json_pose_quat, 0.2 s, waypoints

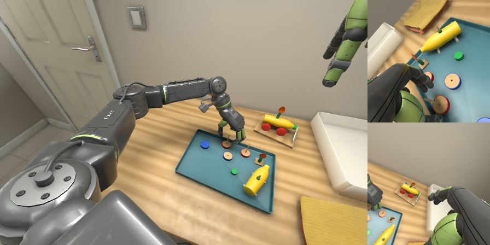R 427 8 1244, 0 0 -100, 100 0 0, 96, tips 15 -12 123, 24 105 124, 6 106 125, -10 40 66, -21 39 60. L 529 159 859, -1 1 -100, 1 100 1, 47, tips 15 -16 124, 24 -78 125, 7 -78 125, -10 -40 66, -22 -39 59. Base. Camera 88 51 1349, 57 44 -70, 61 -79 0
{"right": {"position": [0.427, 0.008, 1.244], "rotation": [0.000, 0.707, 0.707, -0.001], "gripper": 0.096, "thumb": [0.015, -0.012, 0.123], "index": [0.024, 0.105, 0.124], "middle": [0.006, 0.106, 0.125], "ring": [-0.010, 0.040, 0.066], "little": [-0.021, 0.039, 0.060]}, "left": {"position": [0.529, 0.159, 0.859], "rotation": [0.003, -0.004, -1.000, -0.006], "gripper": 0.047, "thumb": [0.015, -0.016, 0.124], "index": [0.024, -0.078, 0.125], "middle": [0.007, -0.078, 0.125], "ring": [-0.010, -0.040, 0.066], "little": [-0.022, -0.039, 0.059]}, "base": [0.000, 0.000, 0.000]}

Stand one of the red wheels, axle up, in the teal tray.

{"right": {"index": [0.023, 0.106, 0.124]}, "left": {"position": [0.530, 0.159, 0.833], "rotation": [0.002, -0.004, -1.000, -0.005], "index": [0.024, -0.078, 0.126], "little": [-0.021, -0.039, 0.059]}}
